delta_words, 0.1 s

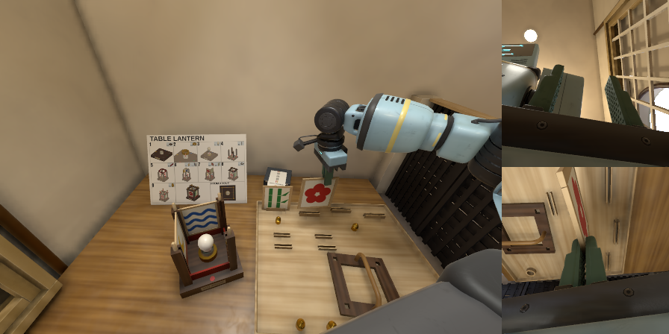R 239 369 458, 16 99 -1, -8 3 100, 4. L -283 404 -73, -19 -88 44, -96 7 -26, 52. Base. Camera 1455, 0 57 82, 100 0 0

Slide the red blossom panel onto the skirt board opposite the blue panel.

R left 44 up 21 near 23 ccw 2 close 3 L right 0 B500500500
